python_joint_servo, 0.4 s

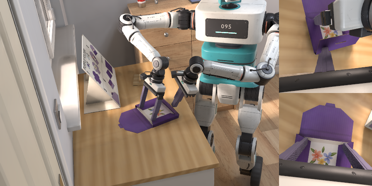R joints 105 53 -123 115 -112 73 108, 472 -315 26, 27 -25 -93, -67 -74 0, 119. L joints 66 -5 -67 77 -111 82 28, 432 -185 64, -3 -44 -90, -70 -63 33, 0. Torso joints 356. Base. Camera 1782 284 1064, -76 -36 -54, -37 92 -10
right.servo_j([1.829, 0.932, -2.142, 2.005, -1.960, 1.278, 1.893])
right.gripper.move(0.119)
left.servo_j([1.150, -0.080, -1.174, 1.338, -1.932, 1.433, 0.480])
left.gripper.move(0.000)
torso.move(0.356)
base.move(0.000, 0.000, 0.000)

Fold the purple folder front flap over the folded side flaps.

right.servo_j([1.810, 0.943, -2.151, 2.002, -1.968, 1.247, 1.888])
right.gripper.move(0.120)
left.servo_j([1.127, -0.120, -1.196, 1.232, -1.973, 1.333, 0.404])
